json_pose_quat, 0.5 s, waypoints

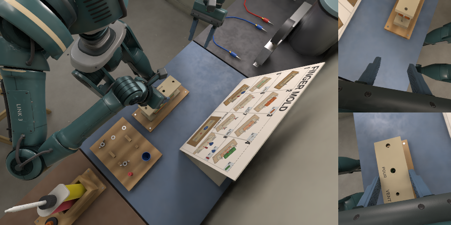R 332 -123 98, 14 49 -86, 96 -28 -1, 58. L 376 120 149, -5 -49 -87, -100 10 0, 56. Base. Camera 496 -355 672, -17 30 -94, 90 44 -2
{"right": {"position": [0.332, -0.123, 0.098], "rotation": [0.160, -0.773, -0.577, -0.208], "gripper": 0.058}, "left": {"position": [0.376, 0.120, 0.149], "rotation": [0.191, 0.649, -0.716, 0.173], "gripper": 0.056}, "base": [0.000, 0.000, 0.000]}

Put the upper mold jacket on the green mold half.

{"right": {"position": [0.332, -0.123, 0.089], "rotation": [0.161, -0.773, -0.578, -0.209], "gripper": 0.048}, "left": {"position": [0.375, 0.120, 0.150]}}
